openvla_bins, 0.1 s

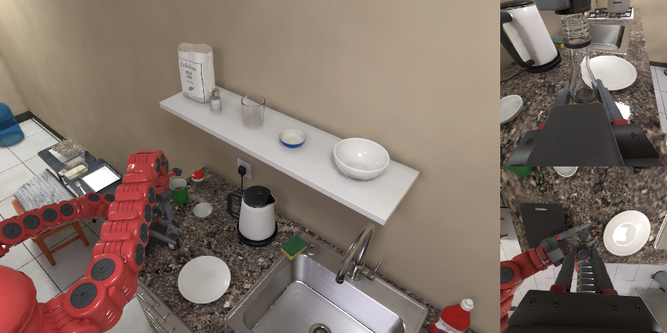R -305 176 1221, 1 76 65, 72 45 -52, 27. L -289 276 1300, 88 47 5, -29 62 -73, 46. Camera 1161, 0 -76 -65

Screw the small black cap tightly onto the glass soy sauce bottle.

128 129 129 128 128 128 0 128 128 128 128 128 128 114
